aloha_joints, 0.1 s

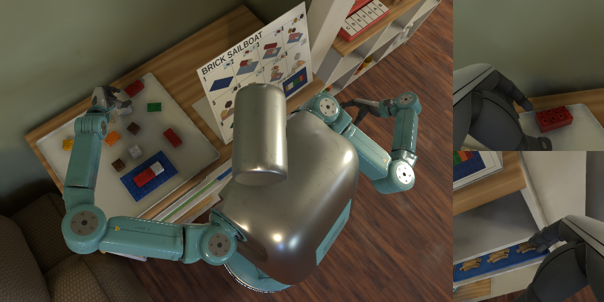R joints -53 -2 83 113 120 -93 -5, 78 -421 738, 26 79 -55, 76 -52 -40, 96, tips 15 -12 123, 21 106 124, 4 106 125. L joints -50 141 67 91 107 -24 55, 685 66 860, -9 -69 -72, -99 12 1, 27, tips 15 -18 124, 15 -76 126, 7 -43 74. Torso joints 76. Base. Camera 118 315 1823, 18 -31 -93, -78 -63 6
[-0.866, 2.461, 1.171, 1.594, 1.874, -0.425, 0.954, 0.28, 0.015, -0.018, 0.124, 0.015, -0.076, 0.126, 0.007, -0.043, 0.074, -0.922, -0.039, 1.453, 1.968, 2.103, -1.618, -0.081, 1.00, 0.015, -0.012, 0.123, 0.021, 0.106, 0.124, 0.004, 0.106, 0.125, 0.076, 0.000, 0.000, 0.000]

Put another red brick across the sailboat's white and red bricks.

[-0.949, 2.552, 1.233, 1.457, 1.860, -0.433, 0.937, 0.28, 0.015, -0.018, 0.124, 0.015, -0.076, 0.126, 0.006, -0.043, 0.074, -0.920, -0.040, 1.449, 1.968, 2.098, -1.616, -0.082, 1.00, 0.015, -0.012, 0.123, 0.021, 0.106, 0.124, 0.004, 0.106, 0.125, 0.079, 0.000, 0.000, 0.000]
